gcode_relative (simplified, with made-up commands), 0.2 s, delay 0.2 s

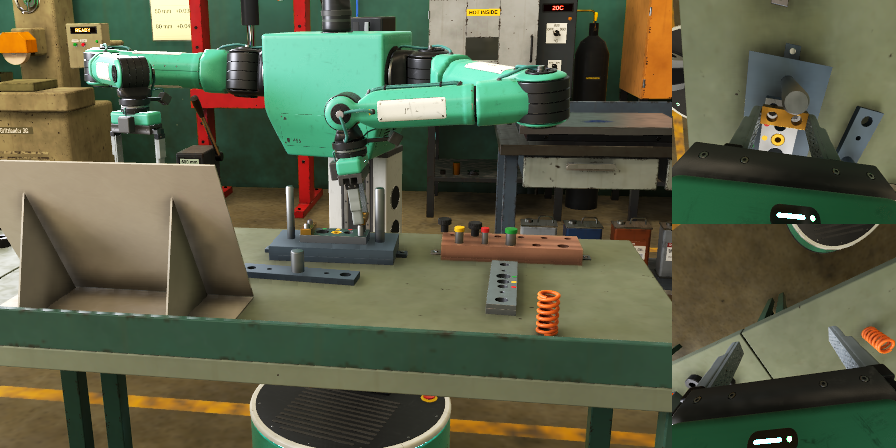R 406 -349 145, 1 0 -100, 0 100 0, 110. L 433 223 85, -3 14 -99, 96 26 0, 55. Base. Camera 1781 804 474, -87 -41 -27, -42 91 -2

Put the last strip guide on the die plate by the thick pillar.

T2 G91 G1 X0.1 Y0.0 Z-7.4 A0.0 B0.0 C0.0 S45.5
